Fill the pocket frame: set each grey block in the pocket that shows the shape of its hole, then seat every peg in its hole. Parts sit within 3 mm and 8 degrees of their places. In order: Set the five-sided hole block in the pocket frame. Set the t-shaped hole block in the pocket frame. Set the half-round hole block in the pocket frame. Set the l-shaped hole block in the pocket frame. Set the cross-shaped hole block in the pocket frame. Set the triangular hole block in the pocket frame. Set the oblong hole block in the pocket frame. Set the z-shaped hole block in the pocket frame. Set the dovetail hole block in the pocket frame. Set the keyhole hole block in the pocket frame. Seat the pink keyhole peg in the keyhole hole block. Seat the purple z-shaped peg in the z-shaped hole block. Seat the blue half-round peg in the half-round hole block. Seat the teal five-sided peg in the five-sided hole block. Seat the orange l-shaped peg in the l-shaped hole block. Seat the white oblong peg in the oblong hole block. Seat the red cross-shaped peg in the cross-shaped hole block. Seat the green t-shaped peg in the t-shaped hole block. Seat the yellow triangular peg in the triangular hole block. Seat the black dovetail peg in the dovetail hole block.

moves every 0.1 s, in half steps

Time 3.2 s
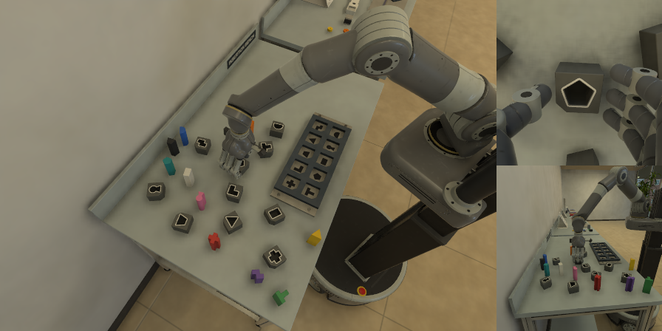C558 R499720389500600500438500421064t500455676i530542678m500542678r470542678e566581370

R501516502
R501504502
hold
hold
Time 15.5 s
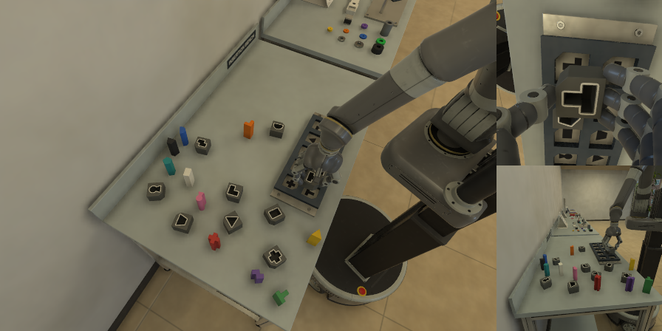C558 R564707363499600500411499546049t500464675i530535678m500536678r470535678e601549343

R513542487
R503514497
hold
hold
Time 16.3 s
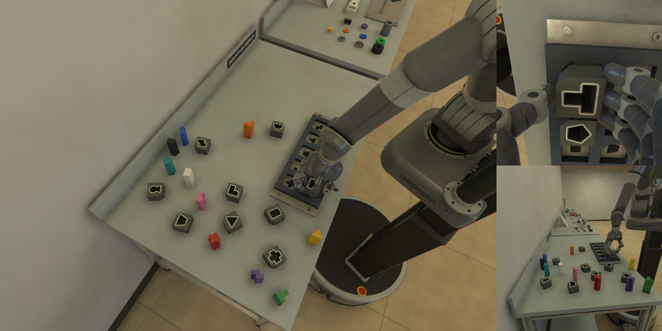C558 R565713362500600500412500547049t500464675i530535678m500536678r470535678e595552344

R497510499
R500510500500500500500
R500510500
R500510500
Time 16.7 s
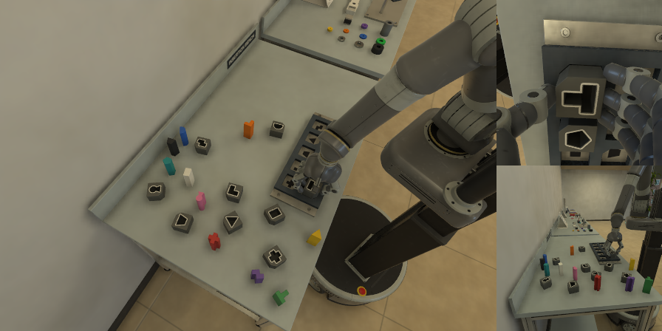C558 R565716362500600500412500548049t500464675i530535678m500536678r470535678e593554345

R500510500
R500510500
R500510500
R500510500
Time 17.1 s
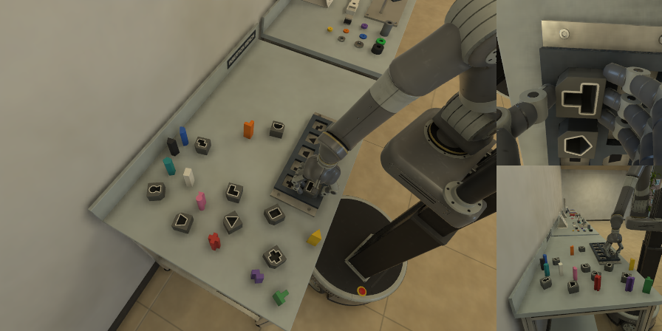C558 R565718362500600500412500548049t500464675i530535678m500536678r470535678e591555346

hold
R500500500
R500500500
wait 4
Rt500514497i500492499m500492499r500492499
R500498500t500506499i500497500m500497500r500497500
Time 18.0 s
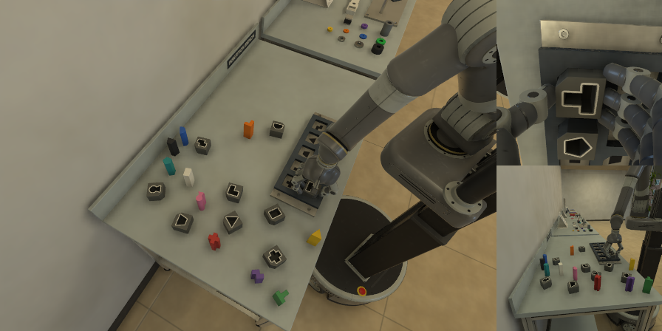C558 R564719362500600500412500548049t500463675i530535678m500536678r470535678e590555346

R500496500t500499500i500501500m500501500r500501500
Rt500498500i500502500m500502500r500502500
Rt500497500i500503500m500503500r500503500
R501496502t500496500i500504500m500504500r500504500
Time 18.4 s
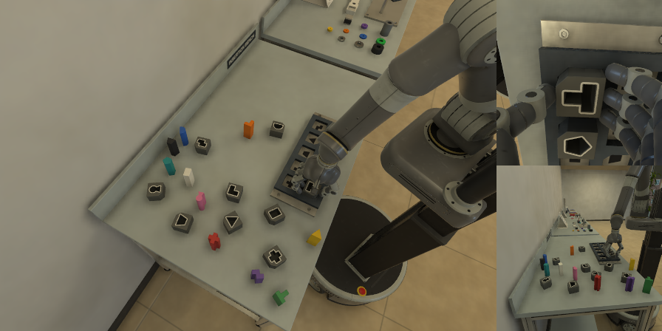C558 R564718362500600500412500548054t500461675i530538678m500538678r470537678e591555346

R500492500t500493500i500505500m500505500r500506500
R502490499t500495500
R500482500i500503500
R499474503
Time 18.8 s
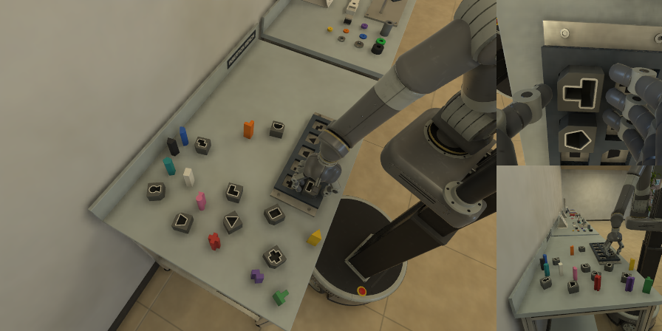C558 R564715362500600500412500548063t500456675i530542678m500542678r470542678e593553345

R496466514
R492462532502498499500
R480462561502496499500
R469466586500494500500
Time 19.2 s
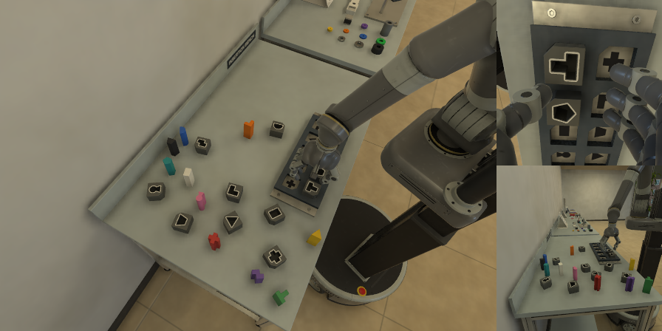C558 R561707371499600501411499546063t500456675i530542678m500542678r470543678e599549347

R465480600499492498500
R465494604499492498500e465514547
R465502604500494500500e459520547
R465506604502494499500e460524551
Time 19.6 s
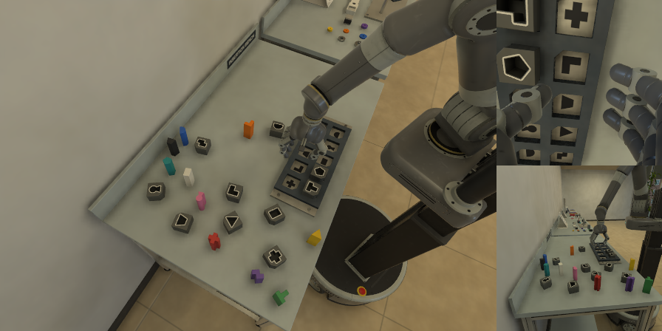C558 R553705394500600500409500541064t500456675i530542678m500542678r470543678e592551358

R465510606502492499500e460528557
R465514604500492500500e459532560
R465516604501494502500e461534559
R466516602501494502500
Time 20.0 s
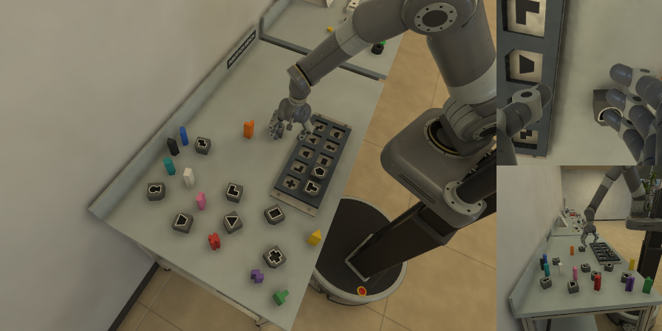C558 R545709418501600500407501536064t500456675i530542678m500542678r470543678e583558371

R470514594501494502500
R472514583501494502500
R481510557
R488504533
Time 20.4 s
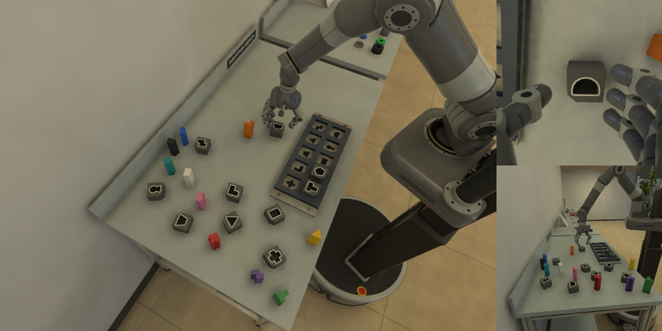C558 R540711433500600499405501532064t500456675i530542678m500542678r470543678e577565383

R495500516
hold
hold
hold
R497514499502496499500
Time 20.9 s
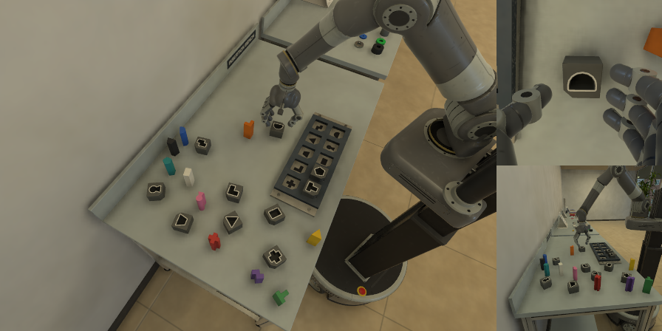C558 R540711435500600500405500532064t500456675i530542678m500542678r470543678e577566384

R493528498502494499500
R493536498500496500500
R498538501500498500500
R501532502
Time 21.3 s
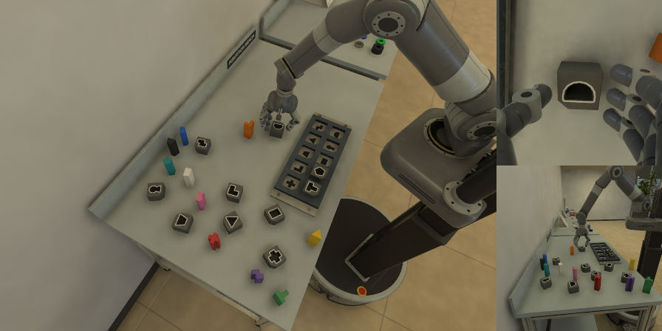C558 R539719435501600501404500529064t500456675i530542678m500542678r470543678e574571386

R499522498e489516504
R500512500e494508500
Re498502501
hold
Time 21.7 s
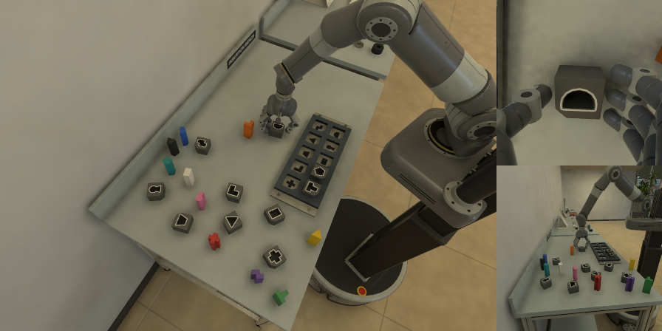C558 R539722434500600501404500529064t500456675i530542678m500542678r470543678e572573386

hold
Rt500504500i500496500m500496500r500496500
Rt500511500i500488500m500488500r500488500
Rt500507500i500493500m500493500r500493500
Ri500498500m500498500r500498500
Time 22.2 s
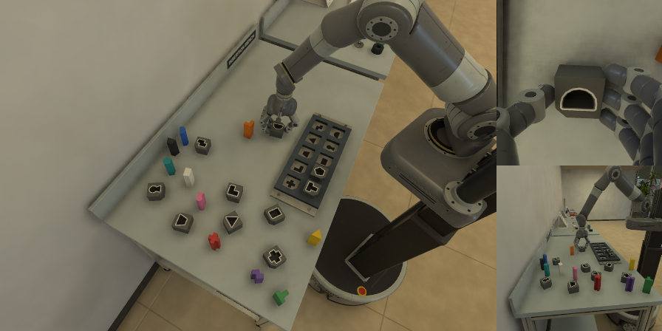C558 R539722434500600501404500529051t500461676i530535678m500536678r470535678e572573386

Rt500510498i500497499m500496499r500497499
Rt500516496i500493498m500492498r500493498
R502494499500502500500t500516496i500492498m500491498r500492498
R515462499500512500500t500517496i500490498m500489498r500490498
R533430498500524500500i500490498
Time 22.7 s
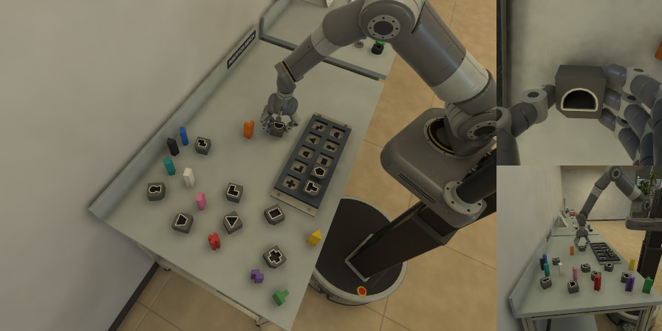C558 R540719435500600501406500533049t500464675i530535678m500536678r470535678e574570385

R563420494500548500500
R590430493500572500500e547442457
R603460493499582498500e537460465
R607488492497586499500e523476480
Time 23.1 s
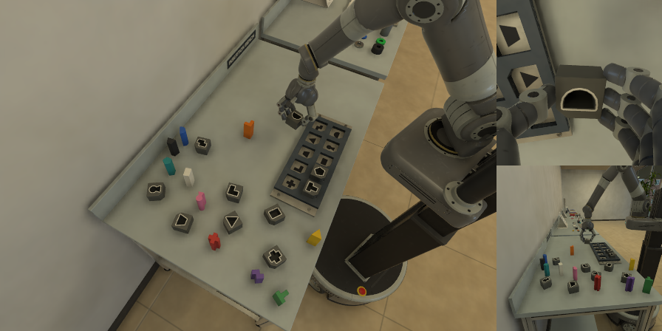C558 R558704433500600501432499573049t500464675i530535678m500536678r470535678e584558377

R608500494497586499500
R608500496499586498500
R609500493499586498500
R607500492499584498500
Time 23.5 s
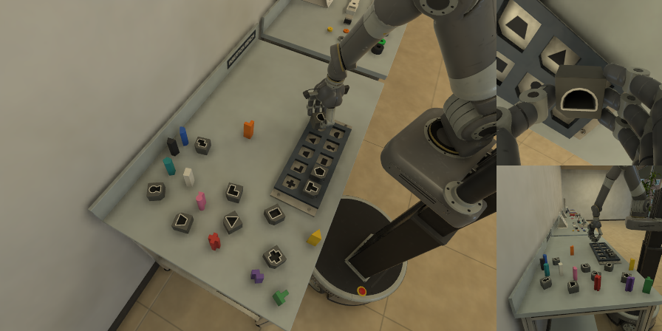C558 R582704432500600500493500600049t500464675i530535678m500536678r470535678e588554377

R597500493499578498500e506496500
R585506495499568498500
R560534497499548498500
R537558498501528497500
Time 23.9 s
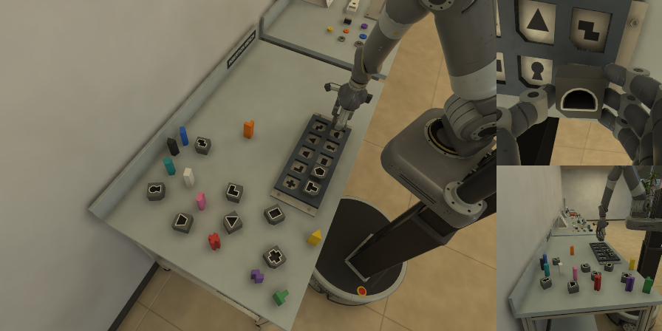C558 R600707430500600499542501591049t500464675i530535678m500536678r470535678e588554381

R519544500501512497500
R504514499
R499500498500500500500
hold
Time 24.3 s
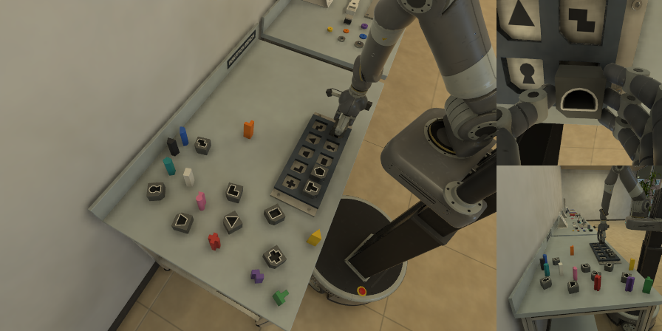C558 R602713430501600499548500588049t500464675i530535678m500536678r470535678e585558385

hold
hold
hold
R499500498
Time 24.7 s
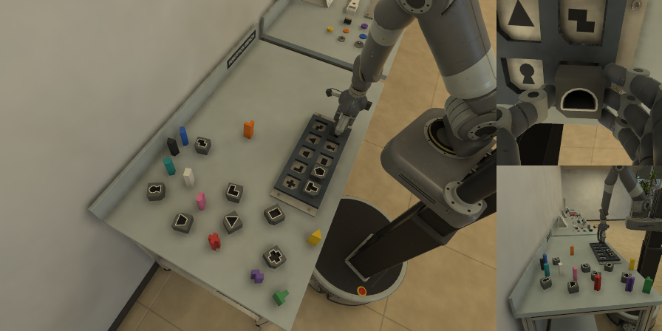C558 R602713430501600499548500588049t500464675i530535678m500536678r470535678e585558385

R499504498
R499508498500502500500
R499510498
R500510500
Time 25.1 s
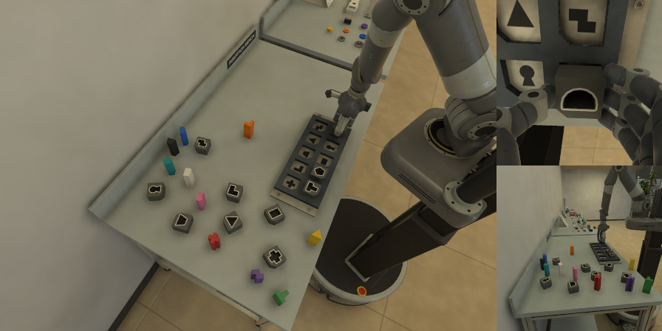C558 R602715430501600499548500588049t500464675i530535678m500536678r470535678e584559386

R500510500
R500510500
R500510500
R500512500
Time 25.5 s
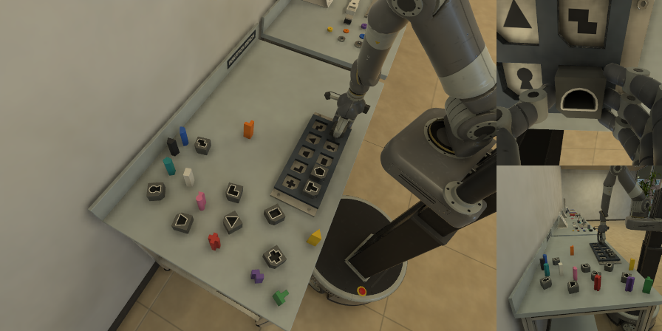C558 R602717430501600499548500588049t500464675i530535678m500536678r470535678e582561387

R500512500
R502510499
hold
R500500500
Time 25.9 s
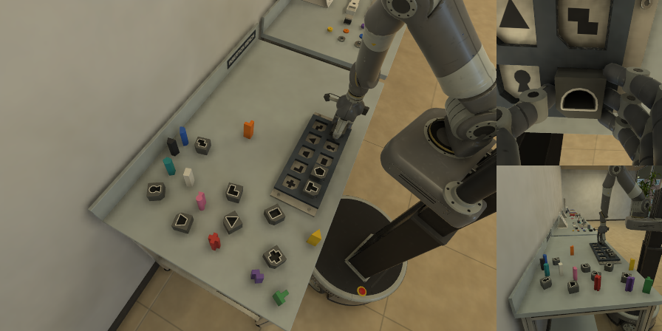C558 R602719430501600499548500588049t500464675i530535678m500535678r470535678e581563389

hold
R500500500
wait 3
R500498500t500515496i500492499m500491498r500492499
Rt500507498i500496499m500496499r500497499
R500498500t500499500i500501500m500501500r500501500
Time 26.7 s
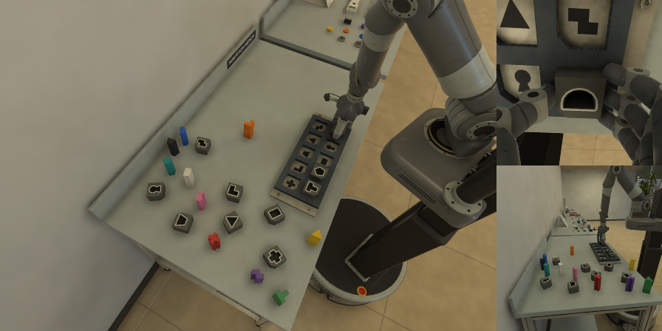C558 R602719430501600499548500588050t500463675i530535678m500536678r470535678e581562389

R500498500t500498500i500502500m500502500r500502500
R500496500t500497500i500503500m500503500r500503500
R500496500t500497500i500504500m500504500r500504500
R500494500t500493500i500506500m500505500r500506500
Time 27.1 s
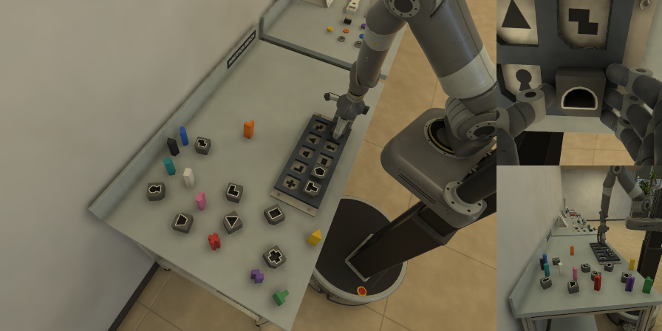C558 R601718430501600499548500588056t500460675i530539678m500539678r470539678e582562388

R501490502t500494500
R503482501m500503500
R499476498
R486470490500494500500
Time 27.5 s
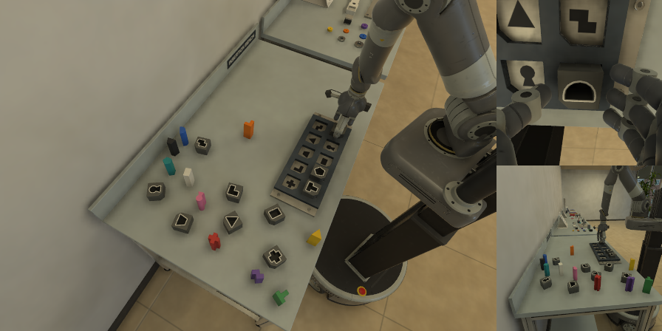C558 R601714430501600499548500588064t500455675i530543678m500543678r470542678e584559386

R468468481500484500500
R439480461500472500500
R414494444500460500500
R401500436500454500500
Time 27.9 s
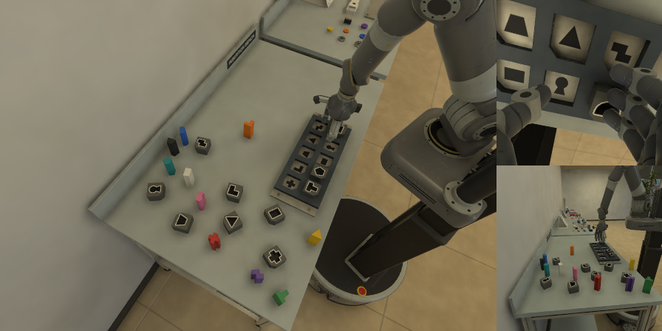C558 R586710420501600500525500597065t500455675i530543678m500543678r470543678e587555374

R398500434500452500500e492508431
R398500433498450501500e491512434
R396500433498452501500
R396500433501452502500
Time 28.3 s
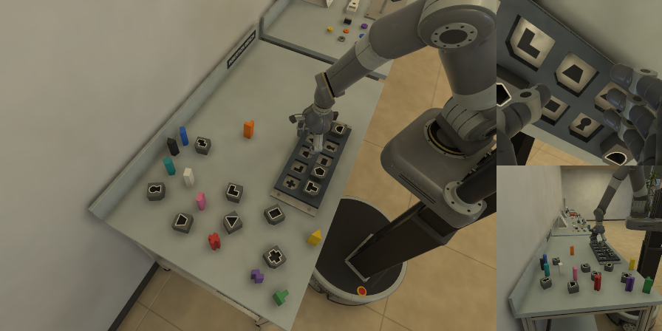C558 R563710405501600500487500599065t500455675i530543678m500543678r470543678e585557359

R398500433501452502500
R398498433499452503500
R398500433498452501500e488524462
R398500433498452501500e484528463
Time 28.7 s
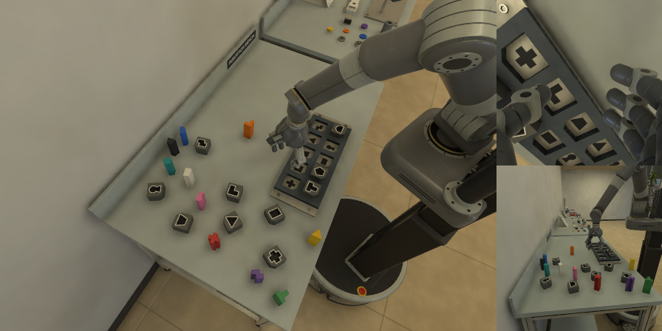C558 R540710390501600500452500588065t500455675i530543678m500543678r470543678e583562349

R398500433499452503500e482528470
R397502435499452503500
R398504434499452503500
R398504434501452502500
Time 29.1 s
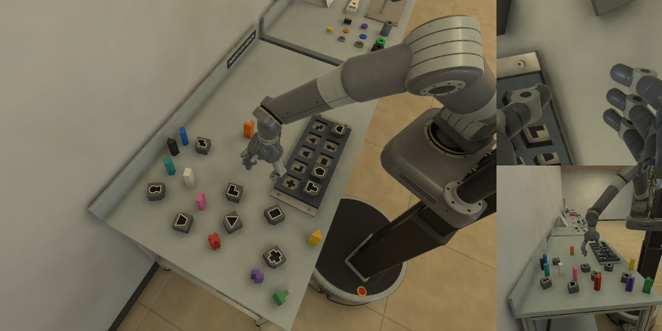C558 R517711375501600500423501564065t500455675i530543678m500543678r470543678e578569343

R400502434501452502500
R406502438499456503500
R418502449499462503500e475544494
R442502464498474501500
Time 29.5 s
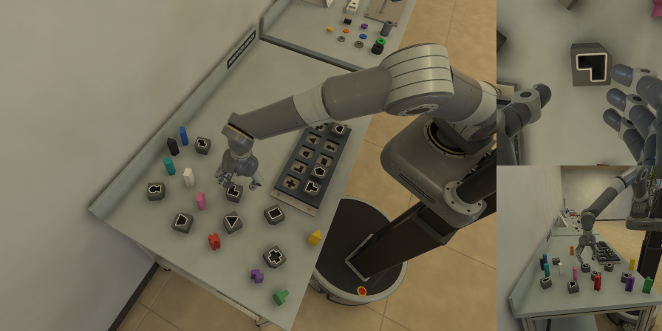C558 R498711363501600500407501536065t500455675i530543678m500543678r470543678e572579341

R467502477499484503500
R486500490
hold
hold
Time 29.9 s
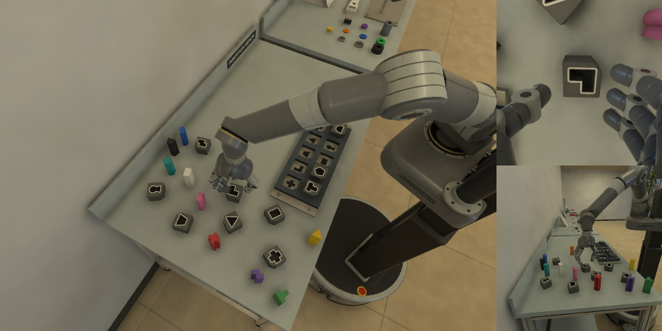C558 R495711361500600500405500532065t500455675i530543678m500543678r470543678e571582340

R500500500500500500500
hold
hold
R496512501500498500500
R494526500500496500500
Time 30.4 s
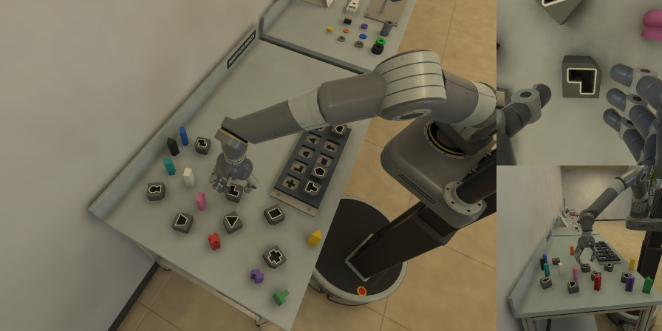C558 R495712361500600500405500531065t500455675i530543678m500543678r470543678e570582341

R496538499
R498540501500498500500
R500532500
R500522500
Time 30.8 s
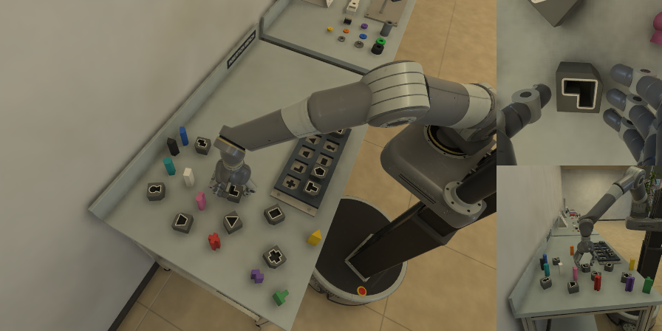C558 R494720360500600500404500530065t500455675i530543678m500543678r470543678e567588341

R500512500
hold
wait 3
Rt500504500i500496500m500496500r500496500
Rt500512500i500488500m500488500r500488500
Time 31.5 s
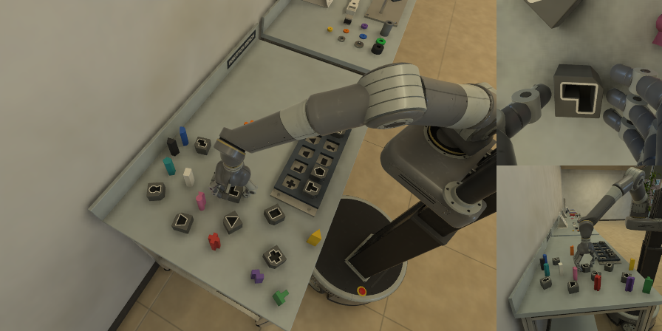C558 R494722360500600500404500530064t500455675i530542678m500542678r470542678e567589341

hold
Rt500502500i500499500m500499500r500499500
Rt500506499i500499500m500498499r500499500
Rt500513497i500497499m500494498r500496499
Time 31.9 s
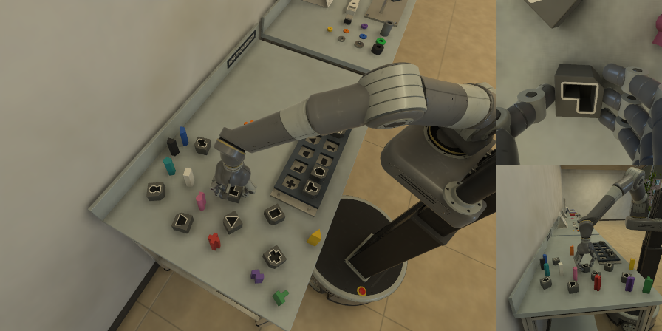C558 R494722360500600500404500530052t500461676i530535678m500537678r470536678e567589341

R503494501t500517496i500493498m500491498r500492498
R515462508500492500500m500490498r500492498
R532430515500480500500t500516496i500494499m500487498r500489498
R562418528498462501500m500486498r500488498e547408522
